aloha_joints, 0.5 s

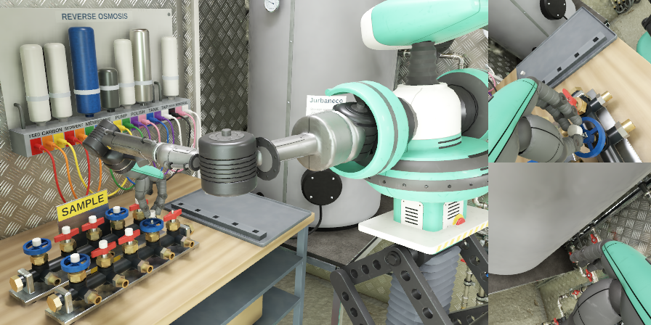R joints 75 122 -16 138 110 -95 56, 265 -355 400, -1 0 -100, 88 -48 -1, 96, tips 15 -12 123, 21 106 124, 4 106 125, -13 107 122, -28 104 102. L joints 115 95 -110 82 126 -86 -90, 374 510 144, 0 0 -100, -26 97 0, 9, tips 15 -34 124, 24 -57 126, 6 -59 125, -10 -43 56, -22 -41 51. Torso joints 246. Base. Camera -539 911 597, 76 -56 -32, -59 -81 1
[2.001, 1.666, -1.923, 1.437, 2.200, -1.508, -1.574, 0.09, 0.015, -0.034, 0.124, 0.024, -0.057, 0.126, 0.006, -0.059, 0.125, -0.010, -0.043, 0.056, -0.022, -0.041, 0.051, 1.315, 2.126, -0.282, 2.407, 1.922, -1.650, 0.973, 1.00, 0.015, -0.012, 0.123, 0.021, 0.106, 0.124, 0.004, 0.106, 0.125, -0.013, 0.107, 0.122, -0.028, 0.104, 0.102, 0.246, 0.000, 0.000, 0.000]

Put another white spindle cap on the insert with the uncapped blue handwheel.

[1.980, 1.656, -1.940, 1.422, 2.211, -1.488, -1.596, 0.00, 0.016, -0.046, 0.120, 0.022, -0.051, 0.124, 0.005, -0.054, 0.123, -0.010, -0.043, 0.056, -0.021, -0.041, 0.052, 1.316, 2.127, -0.284, 2.408, 1.922, -1.650, 0.972, 1.00, 0.015, -0.012, 0.123, 0.021, 0.106, 0.124, 0.004, 0.106, 0.125, -0.013, 0.107, 0.122, -0.028, 0.104, 0.102, 0.246, 0.000, 0.000, 0.000]
